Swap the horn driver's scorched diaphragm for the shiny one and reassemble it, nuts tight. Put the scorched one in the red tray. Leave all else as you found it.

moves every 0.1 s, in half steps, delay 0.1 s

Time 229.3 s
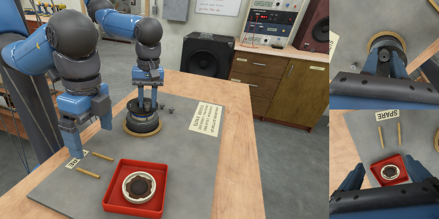C531 R465574334500600500534500594094e403538379 L493578386500600500404500471030e443514448

L500500500500478500500
hold
hold
hold
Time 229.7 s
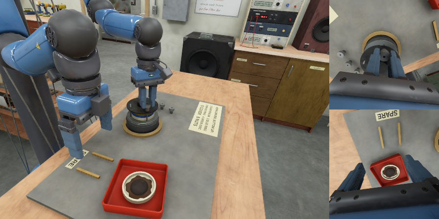C531 R465574334500600500534500594094e403538379 L493579386500600500412500453022e443514448

L500498500500508500500
L500498500500550500500
L500498500500594500500
L500500500500612500500
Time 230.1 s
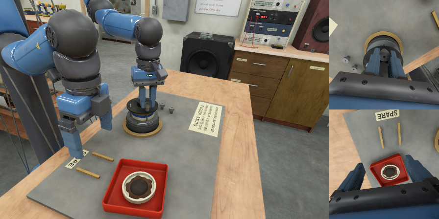C531 R465574334500600500534500594094e403538379 L493579386500600500401500489022e443514448

L500500500500614500500
L500500500500616500500
L500500500500616500500
L500500500500616500500
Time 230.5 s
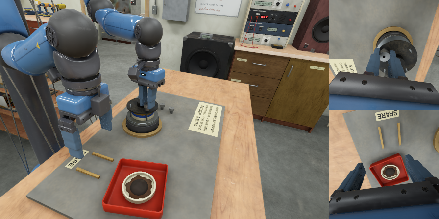C531 R465574334500600500534500594094e403538379 L493579386500600500429500570022e443514448

L500500500500616500500
L500500500500616500500
L499500502500616500500
L499500502500616500500
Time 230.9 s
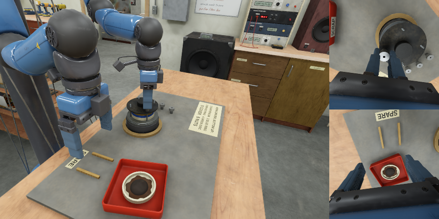C531 R465574334500600500534500594094e403538379 L493579386500600500510500599022e443514448

L499500502500616500500
L499500502500616500500
L499500502500616500500
L499500502500616500500
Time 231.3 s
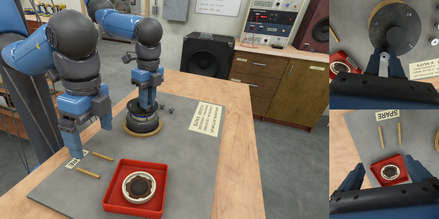C531 R465574334500600500534500594094e403538379 L493579386500600500584500554022e443514448

L499500502500616500500
L499500502500616500500
L499500502500616500500
L499500502500614500500
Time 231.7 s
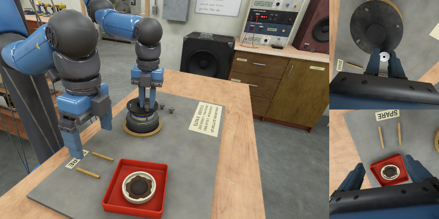C531 R465574334500600500534500594094e403538379 L493579386500600500595500469022e443514448

L499500502500614500500
L499500502500616500500
L499500502500608500510
L500500500500566500508
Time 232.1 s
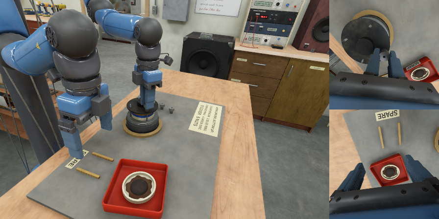C531 R465574334500600500534500594094e403538379 L493579386500600500538500407022e443514448

L500500500500522500500
L500498500500504500500
L500498500
hold
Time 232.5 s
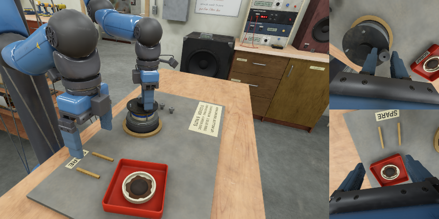C531 R465574334500600500533500594094e403538379 L493579386500600500528500404032e443514448

hold
hold
hold
hold
L500500500500450500500
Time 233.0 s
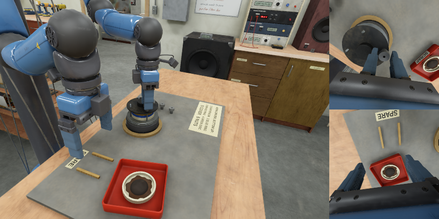C531 R465574334500600500534500594094e403538379 L493579386500600500528500404030e443514448

L500500500500400500500
L500500500500386500500
L499500502500386500500
L499498502500384500500
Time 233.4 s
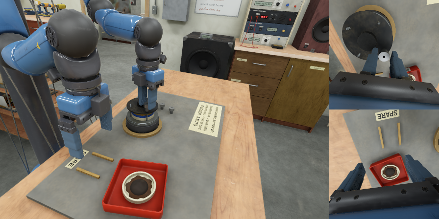C531 R465574334500600500534500594094e403538379 L493579386500600500589500455030e443514448

L500498500500384500500
L500500500500384500500
L500500500500384500500
L500500500500384500500
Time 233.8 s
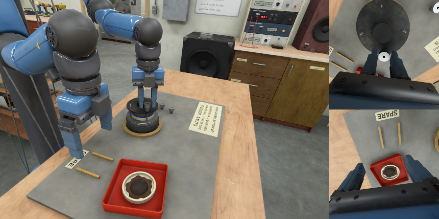C531 R465574334500600500534500594094e403538379 L493579386500600500591500542030e443514448

L500498500500384500500
L499498502500384500500
L500500500500384500500
L500500500500384500500
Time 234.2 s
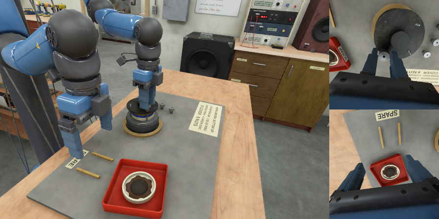C531 R465574334500600500534500594094e403538379 L493579386500600500524500597030e443513448

L500498500498386499500
L499500502498386499500
L499500502499384502500
L500500500499384502500
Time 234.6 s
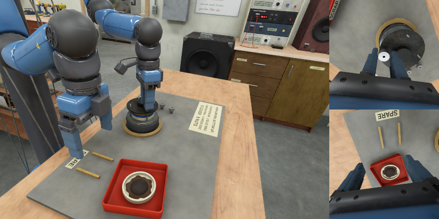C531 R465574334500600500534500594094e403538379 L493579386500600500440500580030e443514448

L500500500500384500500
L500500500500384500500
L498498499500384500500
L500498500500384500500
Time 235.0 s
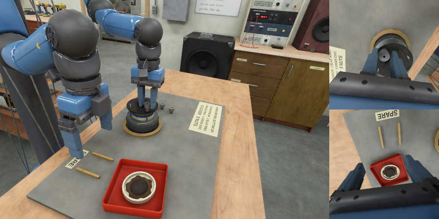C531 R465574334500600500534500594094e403538379 L493579386500600500400500503030e443514448

L500500500500392500469
L500500500500434500500
L500500500500478500500
hold
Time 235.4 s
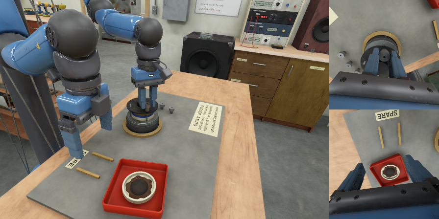C531 R465574334500600500534500594094e403538379 L493579386500600500412500453023e443514448

L499500502500508500500
L499500502500550500500
L500500500500594500500
L500500500500612500500
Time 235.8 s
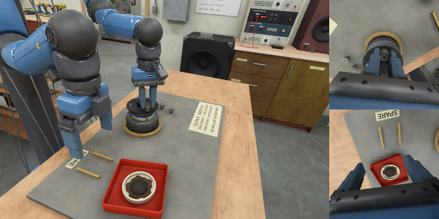C531 R465574334500600500534500594094e403538379 L493579386500600500401500489023e443514448

L500500500500616500500
L500500500500616500500
L500500500500616500500
L499500502500616500500
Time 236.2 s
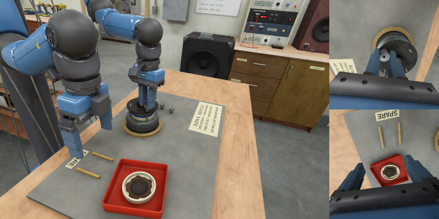C531 R465574334500600500534500594094e403538379 L493579386500600500429500570023e443513448

L499500502500616500500
L500500500500616500500
L500500500498616499500
L500500500498616499500
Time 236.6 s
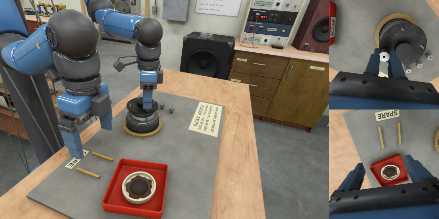C531 R465574334500600500534500594094e403538379 L493579386500600500510500599023e443513448

L500500500500616500500
L500500500498616499500
L500500500498616499500
L500500500500616500500
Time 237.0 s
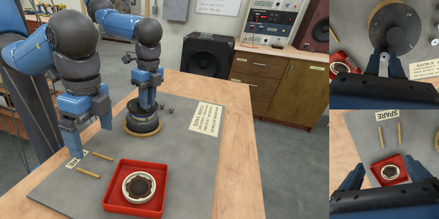C531 R465574334500600500534500594094e403538379 L493579386500600500584500554023e443514448

L500500500500616500500
L500500500500614500500
L500500500500614500500
L499500502500616500500
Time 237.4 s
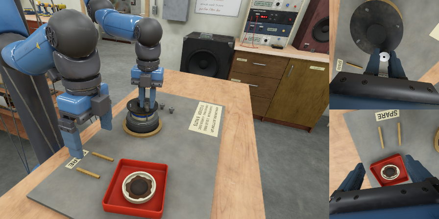C531 R465574334500600500534500594094e403538379 L493579386500600500595500469023e443514448

L499500502500616500500
L500500500500616500500
L500500500500608500510
L500500500500566500507
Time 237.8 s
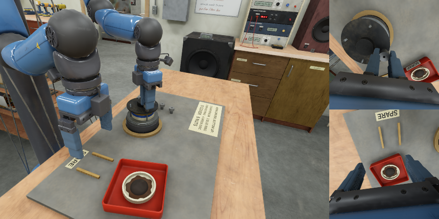C531 R465574334500600500534500594094e403538379 L493579386500600500538500407023e443514448

L500500500500522500500
L500500500500504500500
hold
hold
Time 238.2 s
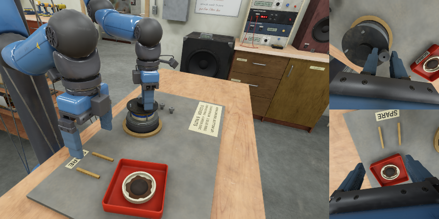C531 R465574334500600500534500594094e403538379 L493579386500600500528500404030e443514448

L499498502
hold
hold
hold
L500500500500450500500
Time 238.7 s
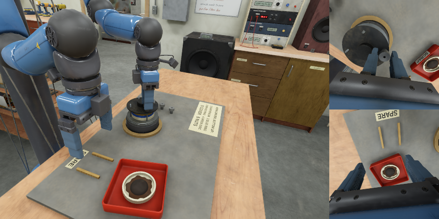C531 R465574334500600500534500594094e403538379 L493579386500600500528500404030e443514448

L500500500500400500500
L500498500500386500500
L500498500500386500500
L500500500500384500500
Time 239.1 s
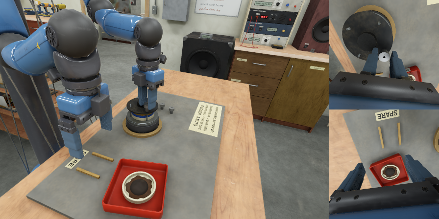C531 R465574334500600500534500594094e403538379 L493579386500600500589500455030e443514448

L500500500500384500500
L500498500500384500500
L498498499500384500500
L498500499500384500500
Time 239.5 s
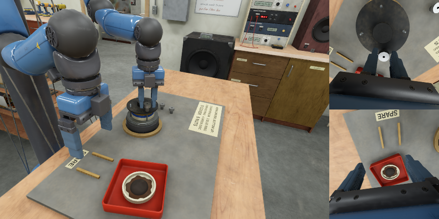C531 R465574334500600500534500594094e403538379 L493579386500600500591500542030e443514448

L499500502500386500500
L499500502500384500500
L500500500500384500500
L500500500500384500500
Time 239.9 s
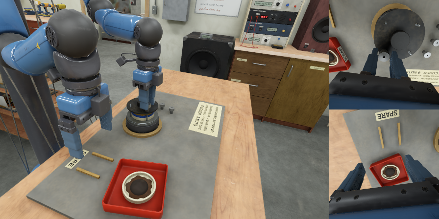C531 R465574334500600500534500594094e403538379 L493579386500600501525499597030e443513448

L500498500500384500500
L500498500500384500500
L500500500498384499500
L500500500498386499500
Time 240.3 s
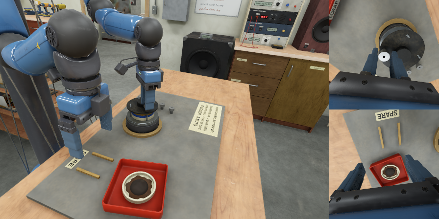C531 R465574334500600500534500594094e403538379 L493579386500600500440500580030e443514448

L499500502500386500500
L500498500500384500500
L500500500500384500500
L500500500500384500500
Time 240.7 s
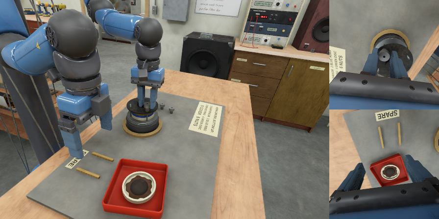C531 R465574334500600500534500594094e403538379 L493579386500600500400500504030e443514448

L500500500500392500470
L500498500500434500500
L499498502500478500500
hold
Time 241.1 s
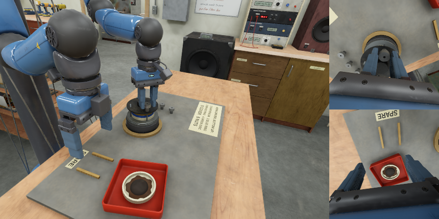C531 R465574334500600500534500594094e403538379 L493579386500600500412500453029e443514448

hold
L500500500
L500500500500508500500
L500500500500550500500
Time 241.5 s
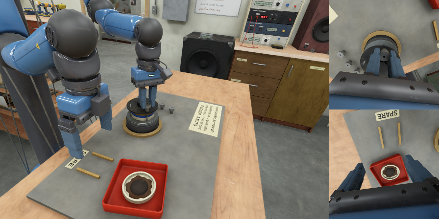C531 R465574334500600500534500594094e403538379 L493579386500600500410500455022e443514448

L500500500500594500500
L500500500500612500500
L500500500500616500500
L500500500500616500500
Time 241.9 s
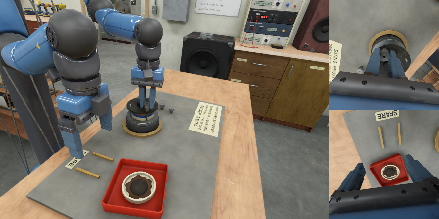C531 R465574334500600500534500594094e403538379 L493579386500600500406500533022e443514448

L500500500500616500500
L500500500500616500500
L500500500500614500500
L500500500500616500500
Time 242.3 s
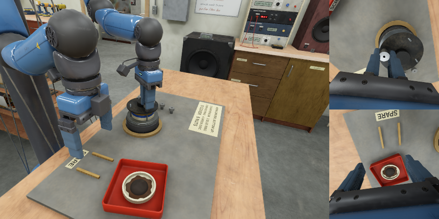C531 R465574334500600500534500594094e403538379 L493579386500600500466500594022e443513448

L500500500500616500500
L500500500500616500500
L499500502500616500500
L499500502500616500500
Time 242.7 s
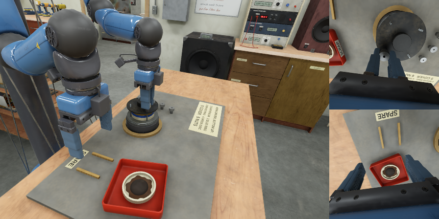C531 R465574334500600500534500594094e403538379 L493579386500600500552500585022e443514448

L499500502500616500500
L499500502500616500500
L499500502500616500500
L499500502500616500500
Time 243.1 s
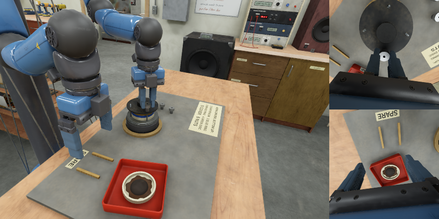C531 R465574334500600500534500594094e403538379 L493579386500600500599500513022e443514448

L499500502500616500500
L499500502500616500500
L500500500500616500500
L500500500500614500500
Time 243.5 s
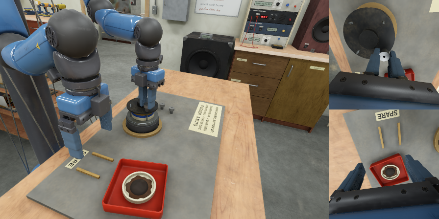C531 R465574334500600500534500594094e403538379 L493579386500600500572500431022e443514448

L500500500500616500500
L500500500500616500500
L500500500500608500510
L500500500500566500508
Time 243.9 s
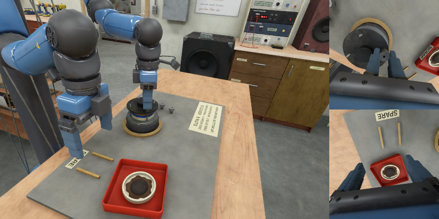C531 R465574334500600500533500594094e403538379 L493579386500600500494500400022e443514448

L500500500500522500500
hold
hold
hold
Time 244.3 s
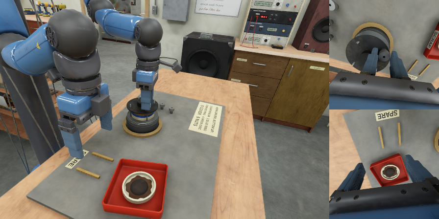C531 R465574334500600500534500594094e403538379 L493579386500600500484500401030e443514448

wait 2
L500500500500450500500
L500500500500402500500
L499498502500386500500
L499498502500384500500
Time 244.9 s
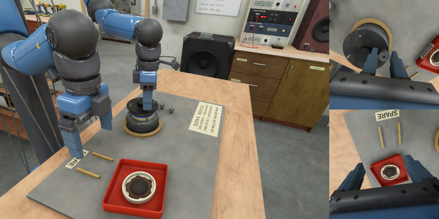C531 R465574334500600500534500594094e403538379 L493579386500600500532500405030e443514448

L500500500500384500500
L500500500500384500500
L500500500500384500500
L500500500500386500500
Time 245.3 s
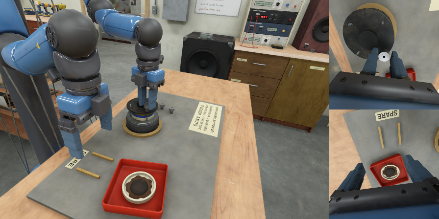C531 R465574334500600500534500594094e403538379 L493579386500600500594500466030e443514448

L500498500500386500500
L499498502500384500500
L499500502500384500500
L500500500500384500500
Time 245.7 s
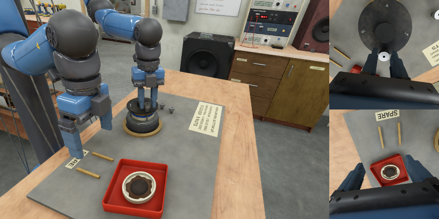C531 R465574334500600500534500594094e403538379 L493579386500600500586500551030e443514448

L500500500500384500500
L500500500500384500500
L500500500500384500500
L500498500500384500500
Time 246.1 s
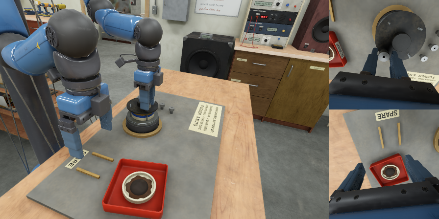C531 R465574334500600500534500594094e403538379 L493579386500600501514499599030e443513448

L500498500498384499500
L500498500498384499500
L499500502500386500500
L499500502500386500500
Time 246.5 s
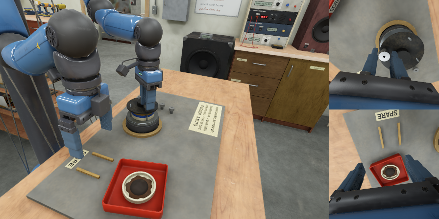C531 R465574334500600500534500594094e403538379 L493579386500600500432500573030e443514448

L500500500500384500500
L500500500500384500500
L500498500500384500500
L500498500498392499470
